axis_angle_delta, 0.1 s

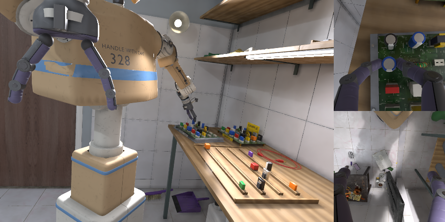R 241 -341 1140, 0 0 -100, 76 64 0, 126, tips 0 -74 146, 0 74 147. L 21 829 876, 31 41 -86, 80 -60 0, 19, tips 0 18 145, 0 -18 146. Base. Camera 546 -554 1204, -47 86 -19, 86 49 11

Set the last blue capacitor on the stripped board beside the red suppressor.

right position: 0.0 0.0 0.0; rotation: 1.00 -0.10 -0.03 0.1; thumb: 0.0 0.0 0.0; index: 0.0 0.0 0.0
left position: 0.0 -0.1 -1.0; rotation: 0.56 0.75 0.35 0.2; gripper: 0.4; thumb: 0.0 -1.4 -0.5; index: 0.0 2.1 -0.8
base: 0.0 0.0 0.0
